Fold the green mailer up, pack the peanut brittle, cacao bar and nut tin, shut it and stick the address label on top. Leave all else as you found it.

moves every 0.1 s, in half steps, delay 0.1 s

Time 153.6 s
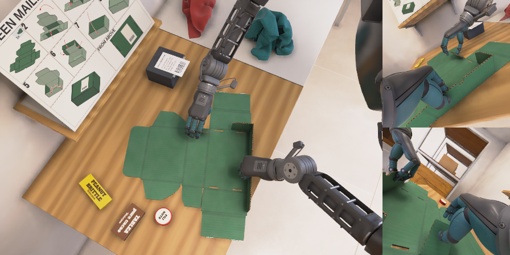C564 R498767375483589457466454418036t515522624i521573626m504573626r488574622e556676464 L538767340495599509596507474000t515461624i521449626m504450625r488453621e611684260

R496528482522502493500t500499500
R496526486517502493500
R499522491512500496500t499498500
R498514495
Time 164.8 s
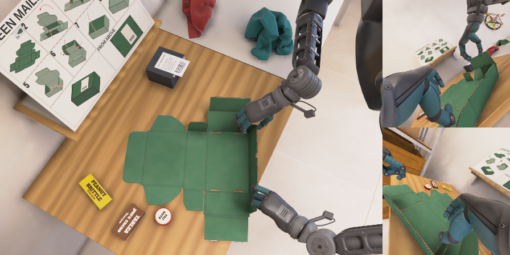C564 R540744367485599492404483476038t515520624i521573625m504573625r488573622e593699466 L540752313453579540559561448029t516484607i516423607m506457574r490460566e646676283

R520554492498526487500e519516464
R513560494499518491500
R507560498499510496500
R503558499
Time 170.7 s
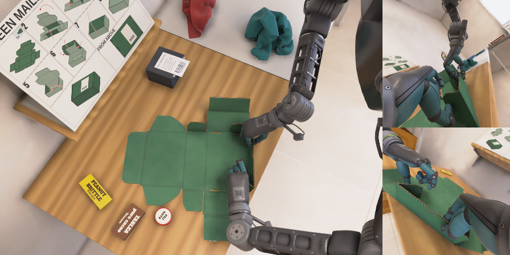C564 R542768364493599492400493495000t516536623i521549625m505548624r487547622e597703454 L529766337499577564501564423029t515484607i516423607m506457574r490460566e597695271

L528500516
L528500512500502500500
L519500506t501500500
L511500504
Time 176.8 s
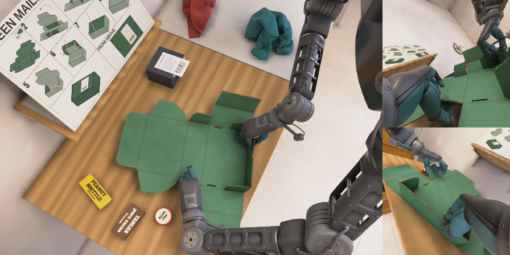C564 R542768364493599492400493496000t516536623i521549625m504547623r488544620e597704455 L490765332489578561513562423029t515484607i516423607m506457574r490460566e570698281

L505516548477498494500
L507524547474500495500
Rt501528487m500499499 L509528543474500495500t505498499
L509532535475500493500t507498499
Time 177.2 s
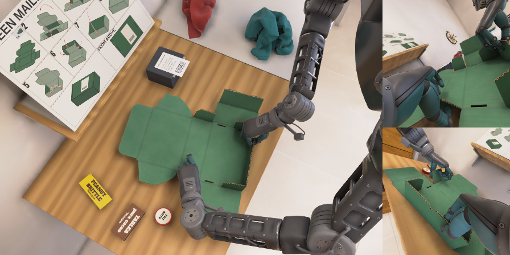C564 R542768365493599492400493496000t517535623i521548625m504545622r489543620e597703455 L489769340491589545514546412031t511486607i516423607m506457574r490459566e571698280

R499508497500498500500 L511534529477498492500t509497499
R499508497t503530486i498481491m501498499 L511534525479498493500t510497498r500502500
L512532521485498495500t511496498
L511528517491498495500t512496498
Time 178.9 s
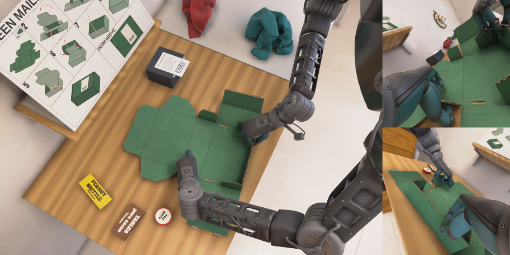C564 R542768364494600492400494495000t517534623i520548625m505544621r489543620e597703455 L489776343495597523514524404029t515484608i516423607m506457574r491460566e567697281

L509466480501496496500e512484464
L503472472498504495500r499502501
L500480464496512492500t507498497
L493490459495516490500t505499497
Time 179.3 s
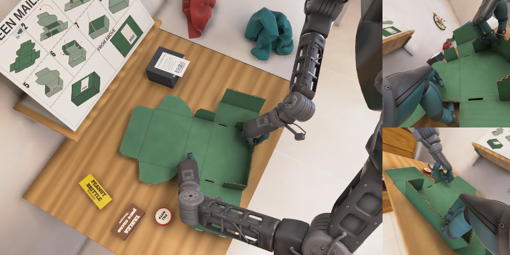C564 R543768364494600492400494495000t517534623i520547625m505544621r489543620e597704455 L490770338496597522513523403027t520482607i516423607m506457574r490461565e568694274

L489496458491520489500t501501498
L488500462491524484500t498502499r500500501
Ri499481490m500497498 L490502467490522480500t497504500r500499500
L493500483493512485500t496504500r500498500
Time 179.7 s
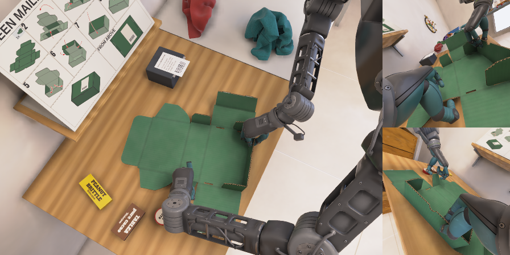C564 R542768364493599492400493495000t517535623i520548625m505545622r489543620e597703455 L488769329510598516498516401026t523480605i516423607m506457574r490462566e559691275

L498500493t494503501
L503502499t494502501
L503502499500500500500
hold
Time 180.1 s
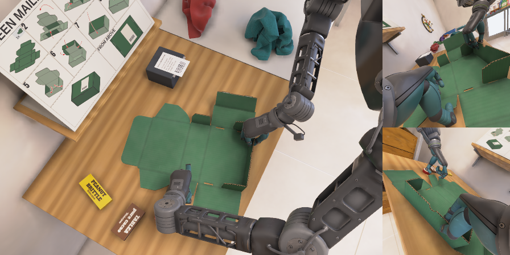C564 R542768364493599492400493495000t517536623i520549625m505546622r489543620e597703455 L488769328515598513495514401029t517483607i516423607m506457574r490460566e554690277

L495500496503498503500
R502508501 L481496487511494512500
R500510500 L472496478519488517500
R500512500 L472508476526486517500
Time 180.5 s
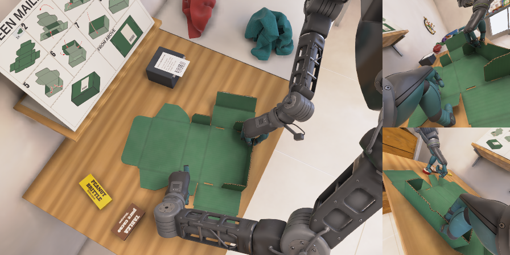C564 R542768364493599492400493495000t517536623i520549625m505545622r489543620e597703455 L485768326509598519497519402029t516484607i516423607m506457574r490460566e555690276

R502512501 L479522482527490513500
L490534492528494510500
L498536506528498505500
R502512501 L506524521525500502500
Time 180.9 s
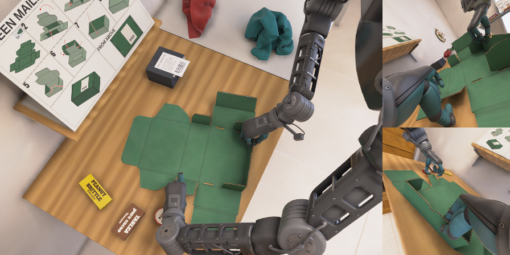C564 R542768364493599492400493495000t517535623i520548625m505545621r489543620e597703455 L481773324499592539501539408029t516484607i516423607m506457574r490460566e554692281

L506506525523500501500
L507494517521500501500
L504486512521500501500
L501480509521500501500
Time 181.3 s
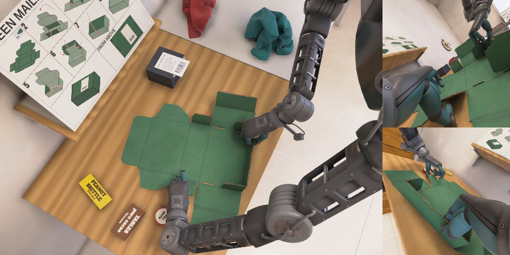C564 R542768364493599492400493495000t517535623i520548625m505545622r489543620e597704455 L483774329499584554501554416029t516484607i516423607m506457574r490460566e548692290

L503480510519500500500
L503478510517500499500
L504478512513502500500
Rt502528487i498479489 L505480516504500499500
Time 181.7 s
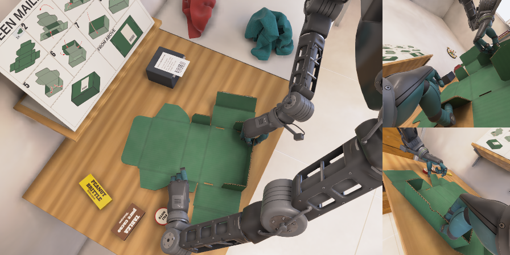C564 R542768364493599492400493495000t517535623i520548625m505545621r489543620e597704455 L483769332499576565501565424029t516484607i516423607m506457574r490460566e545691293

L506482521496500499500
L506486525492500499500
L505490529489500501500
L506494532489500501500
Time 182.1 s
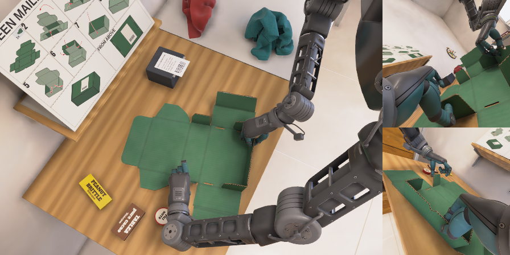C564 R542768364493599492400493495000t518535623i521548625m505545621r489543620e597704455 L484766336499577564501564423029t516484607i516423607m506457574r490460566e553695289

L508496532490500499500
L508500532e516504495
L507502528496500501500
L504502514
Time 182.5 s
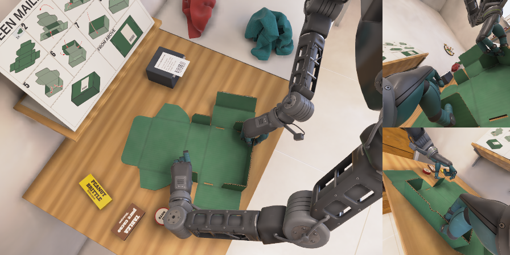C564 R542768364493599492400493495000t518535623i521548625m505545621r489543620e597704455 L486766344499581558501558419029t516484607i516423607m506457574r490460566e558697287

hold
hold
L504512520486500497500
L506524538473500497500
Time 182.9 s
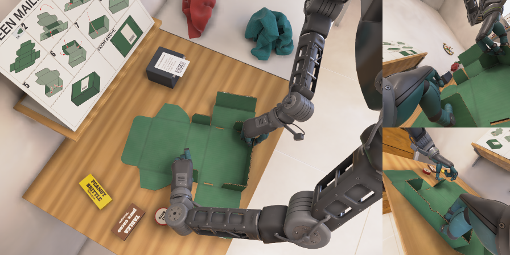C564 R542768364493599492400493495000t518535623i521548625m505545621r489543620e597704455 L486766345499583556501556417029t516484607i516423607m506457574r490460566e559697287

L507530541470500500500
L505530527472500501500
L506530519473500499500
L503530516477500500500
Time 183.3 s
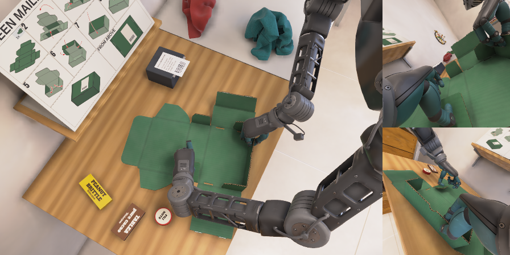C564 R542768364493599492400493495000t518535623i521548625m505545621r489543620e597704455 L488773352500593537501537407029t516484607i516423607m506457574r490460566e560697288

L502528511483500501500
L502524507487500500500
L501516503
L502508501
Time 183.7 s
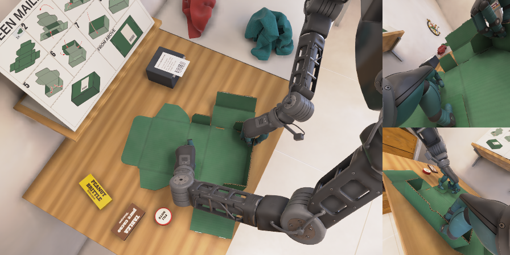C564 R542768364493599492400493495000t518535623i521548625m505545621r489543620e597704455 L488778354499597526501526403029t516484607i516423607m506457574r490460566e559698290

hold
Lt500501499
hold
Lt500501500
hold
Lt499502500
hold
L503502499
L501490490
L497474478500500500500
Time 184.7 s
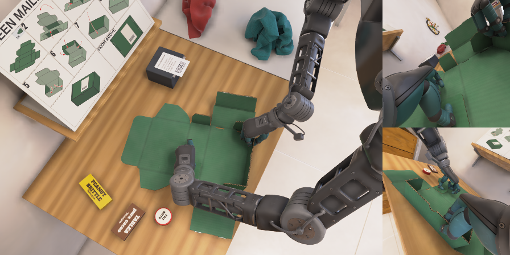C564 R542768364493599492400493495000t518535623i521548625m505545621r489543620e597704455 L488778354499597525501525403029t516484607i516423607m506457574r490460566e559698290

L495462471498500499500
L493460470498502499500
L490470467497508497500
L485480463493514496500t500499500
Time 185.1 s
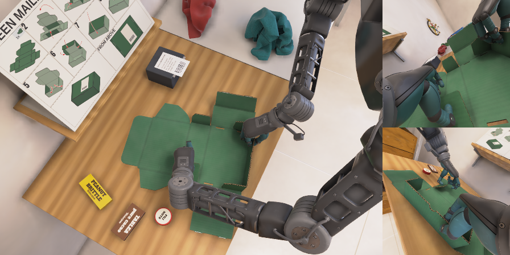C564 R542768364493599492400493495000t518535623i521548625m505545621r489543620e597704455 L487771349499597524500524403030t516485607i516423607m506457574r490460566e560696284

L482490460492520493500
L484496459491524490500
L484500465488526485500
L486502472487524483500
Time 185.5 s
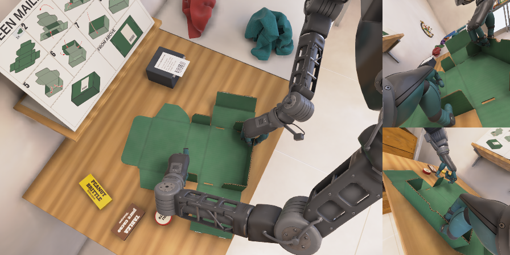C564 R542768364493599492400493495000t518535623i521548625m505545621r489543620e597704455 L484769342505598519490520402029t515484607i516423607m506457574r490460566e552692284

L493500485491514489500
L498500493
hold
L500500500
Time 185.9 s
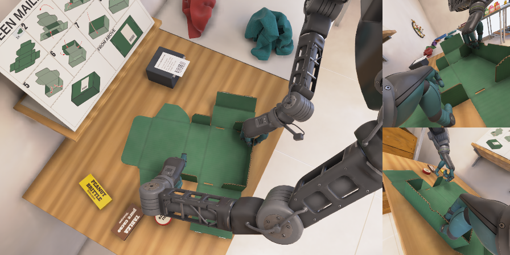C564 R542768364493599492400493495000t518535623i521548625m505545621r489543620e597704455 L482769337516598511479514403029t515484607i516423607m506457574r490460566e543688289

L500502500t501494499i500505500
L501508496
L499514496
Rt502528488i497478488 L499516497i501505500
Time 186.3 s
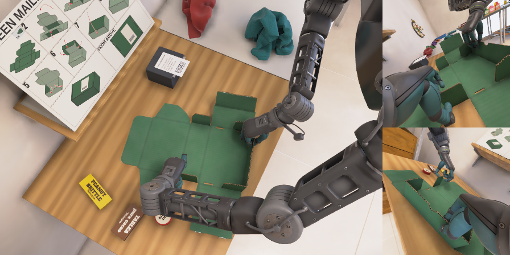C564 R542768364493599492400493495000t518535623i521548625m505545621r489543620e597704455 L483770337516598511479514403023t516480606i516426607m506457574r490460566e543688289

L501516498i501505500
L503512497498502499500t500499500
L505508498t500504500i500504500
Li500504500
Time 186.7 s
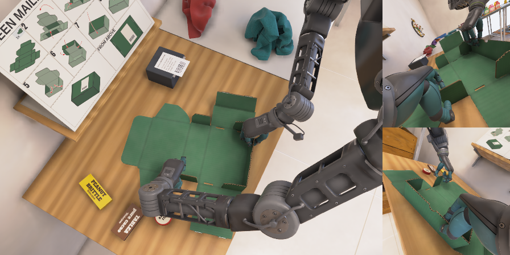C564 R542768364493599492400493495000t518535623i521548625m505545621r489543620e597704455 L482772337516598510479514403018t516477606i517432607m506457573r490460566e542688292

Li500504500
Li501504500
Li501504500
Lt500501500i501504500
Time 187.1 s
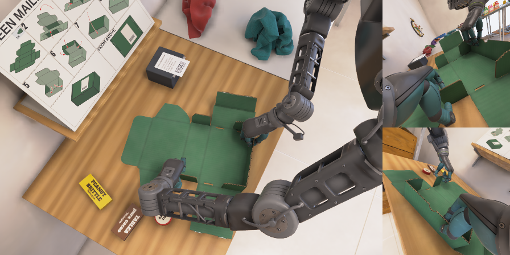C564 R542768364493599492400493495000t518535623i521548625m505545621r489543620e597704455 L482772337516598510478514403020t517481606i518436607m506457573r490460566e542688292

Li500504500
Li500504500
Li500504500
Li500505500
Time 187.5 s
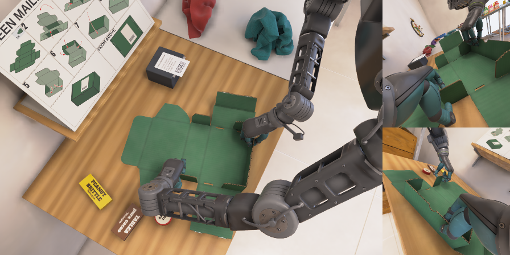C564 R542768364493599492400493495000t518535623i521548625m505545621r489543620e597704455 L482772337516598510478514403019t517482606i518440607m506457573r490460566e542688292

Li500505500
Li501505500
L507504498500500500500i501505500
L510502497501500503500t500495500i501503498m500500501r500500499
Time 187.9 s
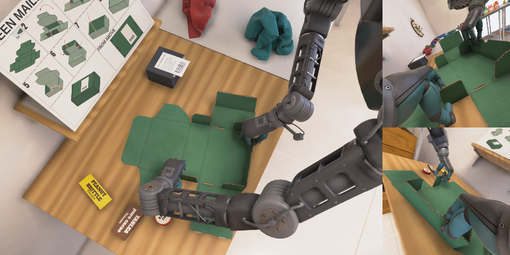C564 R542768364493599492400493495000t518535623i521548625m505545621r489543620e597704455 L482772337516598510478514403016t517482606i519446608m506457573r490460566e542688292

L513498494501500504500t500488498i501508494m500500498r500500497
L518494491501500509500t501482495i503514490m500500497
L518486496504500514500t502481494i503515491r500500497
L523484493505500516500t502484494i502512493m500500497r500500497
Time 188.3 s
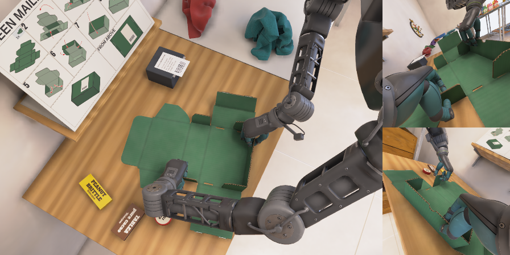C564 R542768364493599492400493495000t518535623i521548625m505545621r489543620e597704455 L483772336514598510478513403005t516475606i520452604m506457572r490460564e545689288

L530484491505500516500t503483493i503513492m500500497
L535486491504500518500t503483491i504514489m500500497r500500497e554500447
L538490494504500518500t503484489i504515487m500500497r500499497
L542494495506500519500i504516485m500500497
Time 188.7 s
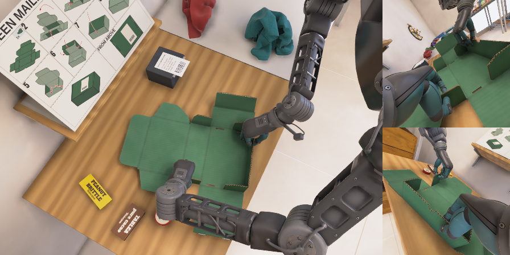C564 R542768364493599492400493495000t518535623i521548625m505545621r489543620e597703455 L488768334500599514476513404000t516468608i520454607m506456568r490460561e556691277

L544498494506500519500m500500497r500499497
L546500495506500519500
L548506495507502517500i504516485m500499498r500499498
L550510496507502517500
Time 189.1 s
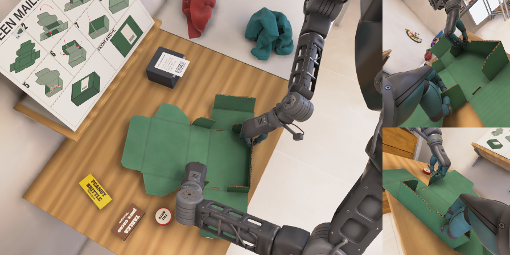C564 R541768364493599492400493495000t517535623i521548625m505546622r489544620e597703455 L493766332486598516475512404000t516467608i520453607m506456565r490459558e568690268

L547514497506502519500
L549522498507502517500
L549528498506502515500t503487491i504518484m500500499r500499499
L543532498504502512500t503486491i504517486
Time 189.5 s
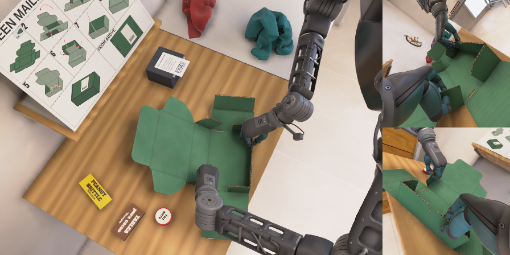C564 R541768364494599492400493495000t517535623i521548625m505546622r489544620e597703455 L500766331470593521473512405000t516466606i520451608m506455563r490458556e579688262

L537534498503502510500
L525530500502502507500
hold
Rt503528488i497478488m499495497r500498499
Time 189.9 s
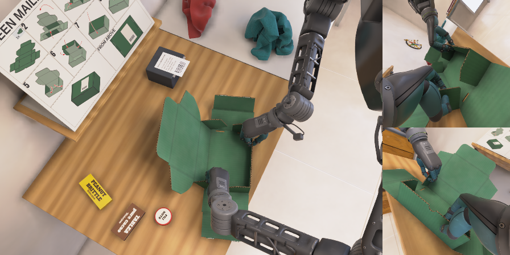C564 R542768364493599492400493495000t517535623i521548625m505546622r489544620e597703455 L506768330462590523472512405000t516465605i519450608m506455562r490457555e586688261

hold
hold
Rm501494496 L508522501501500498500
L513526498501498498500
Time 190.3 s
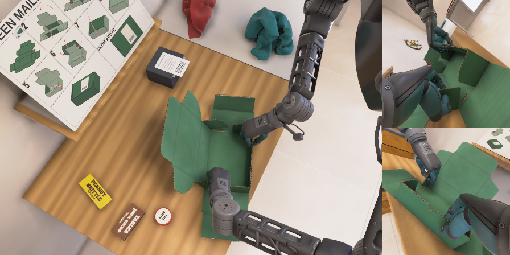C564 R542768364493599492400493495000t517535623i521548625m503546622r488544620e597703455 L506768330461589523471512405000t516465605i519450608m506455562r490457555e586688261

L516528495501496498500
Rm502493496 L516526495501496498500
L515524494500496500500
L512522496500496500500
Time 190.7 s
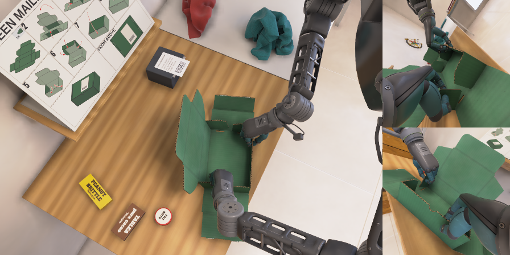C564 R542768364493599492400493495000t517535623i521548625m503546621r488544620e597703455 L508769329461589522474512404000t516464604i519450608m507455561r490457555e589688260

Rm501494497 L513522494501494498500
L511520493501494498500
L513518494500496500500
Rm499496498 L513518494500496500500
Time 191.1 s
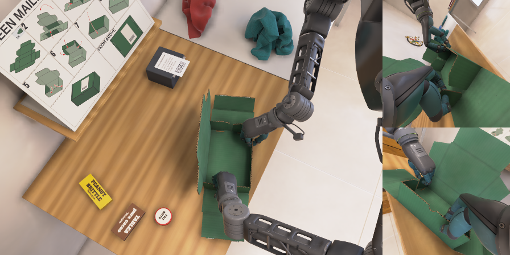C564 R542768364493599492400493495000t517535623i521548625m506546622r488543620e597703455 L511772327459589521478513403000t516464605i519451608m507454561r490457555e592688260

hold
hold
L505510498
Rt503527488m499495497
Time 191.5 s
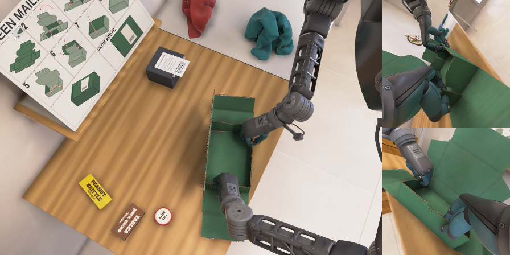C564 R542768364493599492400493495000t518535623i521548625m505546622r488543620e597703455 L512772327458588520480513403000t515464605i519451609m507454561r490457555e594688260

Rt502521492i498483491m500496497
R506510500t501507498i499494498m500499499r500499500
R508508501t500499500i500501500m501501500r500501500
R509506499t500497500i500503500m500503500r500504500
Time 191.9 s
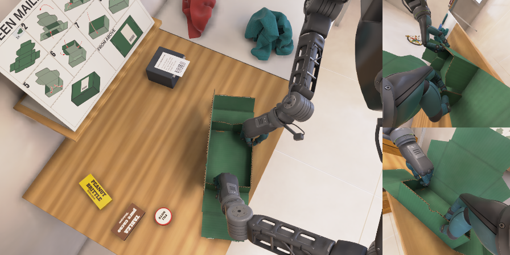C564 R542768364493599492400493495000t518535623i521548625m505546622r488544620e597703455 L512772327458588520480512403000t515464605i519451609m507454561r490457555e594688260

R508502501t500496500i500503500m501505501r499506500
Rt499485500i501527501m501518502r498527503
R504498501t498470499i502544497m500529503r498536502
Rt498475500i500536497r500530501
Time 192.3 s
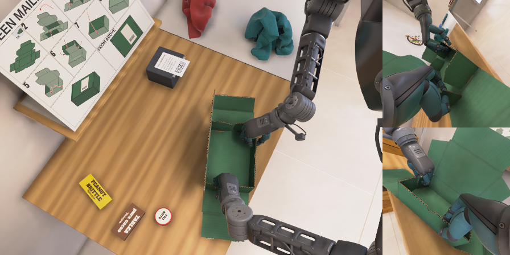C564 R543768364494600492400493495009t518528624i521552626m506553623r487552621e598704455 L512772327458588520480512403000t515464605i519451609m507454561r490457555e594688260

R504496499t498490500i500517498m498516501
R504492499t499502500i499500501m499510500r501506499
R504482499
R508462503504496499500m499504500
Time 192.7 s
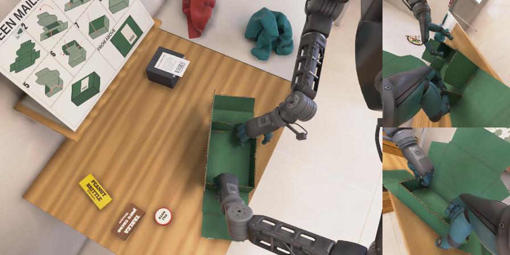C564 R544767364493599492400493495059t515508624i521585625m505580625r487583622e598704455 L512772327458588520480512403000t515464605i519451609m507454561r490457555e594688260

R513444505508492501500e491494514
R512432508509486505500e483490524 Lt505487492
R504430514508480507500m500501500
R493440521503472510500
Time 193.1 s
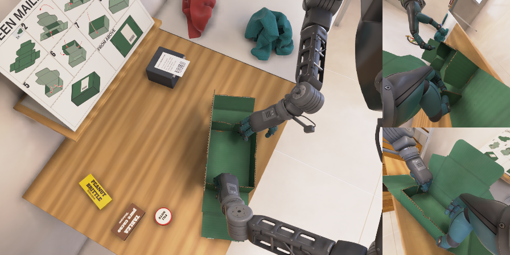C564 R545754366492600497401491487059t515510624i521584625m504583625r487584622e597702458 L512772327458588520480513403000t515464605i519451609m507454561r490457555e594688260

R486450523499466510500
R483454524496466511500
R480456523494466511500
R478462526494466513500
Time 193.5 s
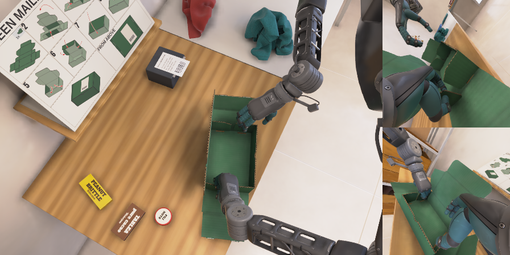C564 R542743370484599493408483464059t515510624i521584625m504584625r487584622e593697470 L512772327458588520480513403000t515464605i519451609m507454561r490457555e594688260

R478466533491468514500
R478474539489470515500e494444574
R476482545486470516500e503440573
R474490550483472518500e517444567
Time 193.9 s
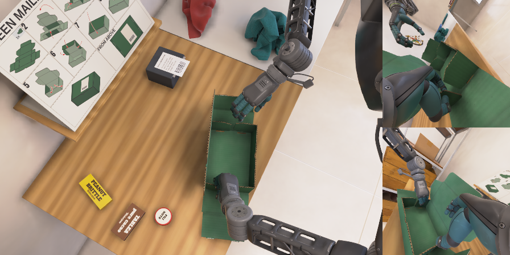C564 R536736377476595482422470445059t515510624i521584625m504584625r487584622e590686485 L512772327458588520480513403000t515464605i519451609m507454561r490457555e594688260

R473496554482474517500
R473500554482474517500
R472498556481474519500
R476502564479476518500
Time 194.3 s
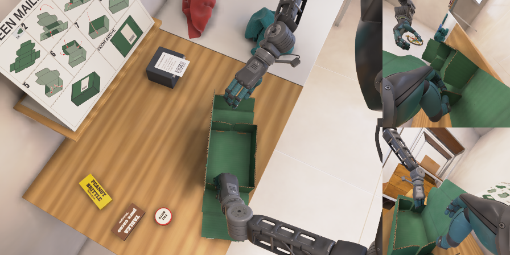C564 R530734388469588465439453436059t515510624i521584625m504584625r487584622e595676497 L512772327458588520480513403000t515464605i519451609m507454561r490457555e594688260

R481510574480478516500
R491524588483482513500
R501534597486490510500
R506550593487494508500
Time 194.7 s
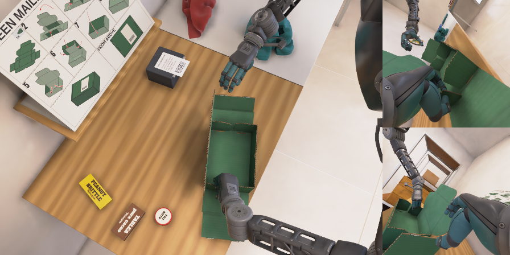C564 R527737405465579449455438435059t515510624i521584625m504584625r487584622e612677498 L512772327458588520480513403000t515464605i519451609m507454561r490457555e594688260

R506568576487496508500
R505584548489498507500
R506594525492500506500
R505590504494500504500
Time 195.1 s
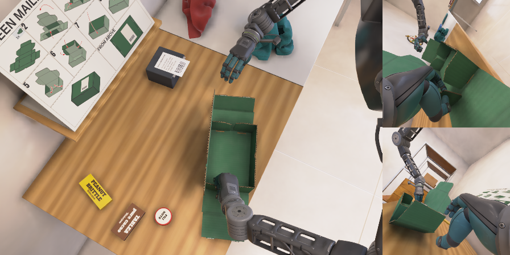C564 R528752419462572442461431440059t515510624i521584625m504584625r487584622e621684492 L512772327458588520480512403000t515464605i519451609m507454561r490457555e594688260

R503576492497500503500
R499546489
R501518496
R500502500500500500500
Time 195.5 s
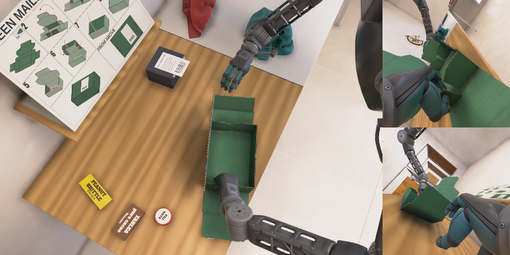C564 R529765418460569440462428442059t515510624i521584625m504584625r487584622e618692482 L512772327458588520480512403000t515464605i519451609m507454561r490457555e594688260

hold
hold
R496502482497492501500
R490504461495484502500
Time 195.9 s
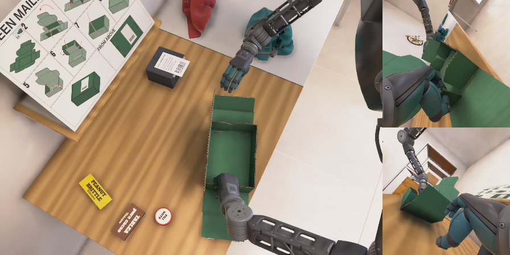C564 R529765418461569439463428442059t515510624i521584625m504584625r487584622e618692482 L512772327458588520480512403000t515464605i519451609m507454561r490457555e594688260

R484502448492480504500 Lt505487491
R488498449492478504500
R490492448493476502500
R493490447493476502500
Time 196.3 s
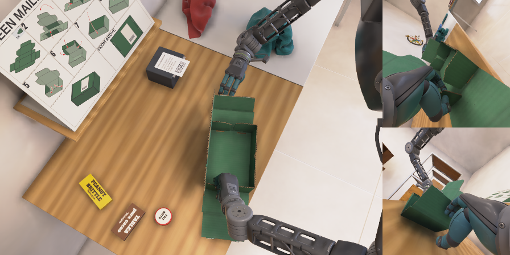C564 R526765407469564430474424441059t515510624i521583625m504584625r487584622e609696477 L512772327458588520480512403000t516464605i519451609m507454560r490457555e594688260

R492488449493478502500
R494488449493480502500i501503501
R492488449496482501500i501505501
R495488447497482501500i501506501m500502501
